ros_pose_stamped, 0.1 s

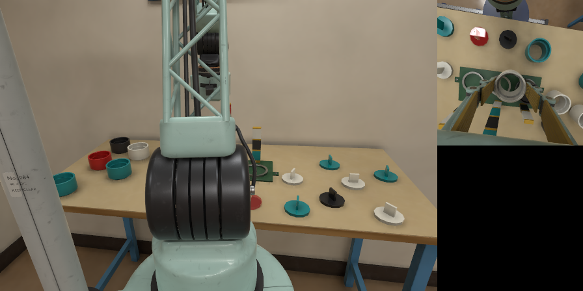R 570 -26 915, -1 3 -100, 23 97 2, 88. Base. Camera -327 -16 1289, 92 -3 -39, -5 -100 -3
pose: {position: {x: 0.5703, y: -0.0259, z: 0.9145}, orientation: {x: -0.114, y: -0.993, z: -0.012, w: 0.004}}
gripper: {position: 0.0880}
base: {forward: 0.0000, left: 0.0000, turn_left: 0.000}

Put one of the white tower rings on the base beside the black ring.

pose: {position: {x: 0.5920, y: -0.0600, z: 0.8971}, orientation: {x: -0.115, y: -0.993, z: 0.001, w: 0.000}}
gripper: {position: 0.0787}
base: {forward: -0.0001, left: -0.0001, turn_left: 0.000}
